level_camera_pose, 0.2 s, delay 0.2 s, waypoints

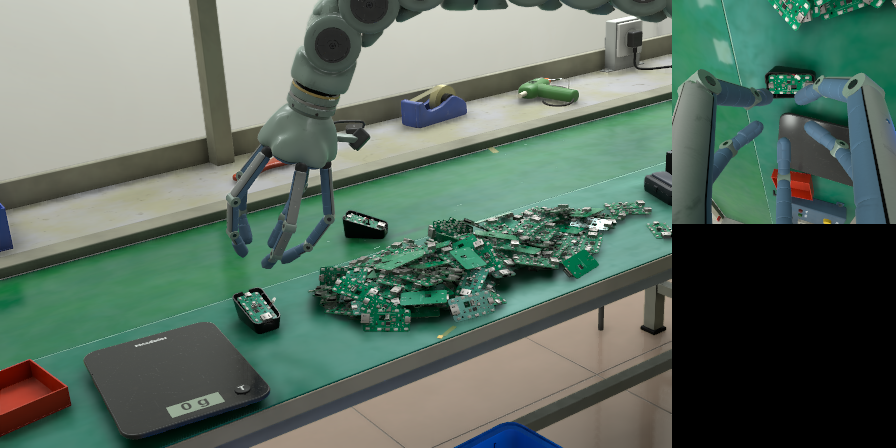R -126 440 1112, -38 92 9, -36 -6 -93, 45, tips 0 -28 191, 27 -9 191, 17 23 191, -17 23 191, -27 -9 191. Camera 549, -3 35 94, 100 8 0
R469610528462592509464494407045t500500500i500500500m500500500r500500500l500500500

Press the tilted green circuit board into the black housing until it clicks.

R470606527462592508465494406045t500499499
